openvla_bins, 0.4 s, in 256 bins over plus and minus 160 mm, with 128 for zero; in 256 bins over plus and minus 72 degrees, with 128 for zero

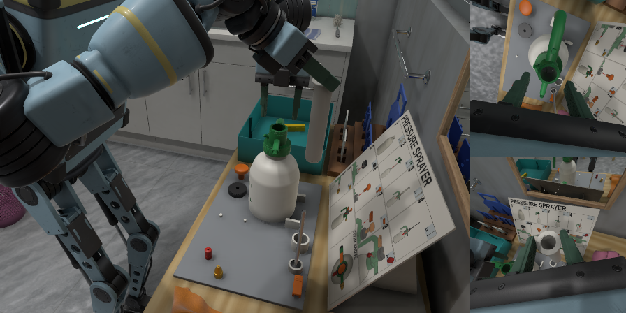R 141 -126 572, 75 43 49, 23 53 -81, 40. L 100 -99 805, -1 84 54, 98 11 -15, 57. Base. Camera 651, 1 -84 -55

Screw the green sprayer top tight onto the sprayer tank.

128 128 128 128 128 128 62 129 149 143 129 128 128 133 128 128 128
